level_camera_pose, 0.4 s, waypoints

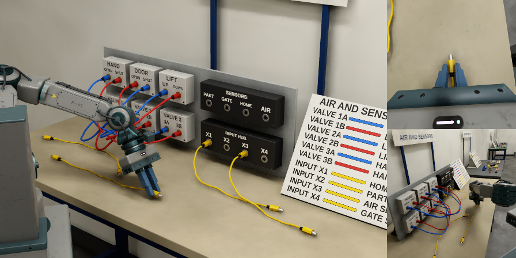R -123 824 1638, 39 86 -33, -65 1 -76, 14. Base. Camera 847, 0 36 93, 100 1 0
R469706660539586467435501424014 B500500500

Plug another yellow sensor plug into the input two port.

R478691666545586476452501412000
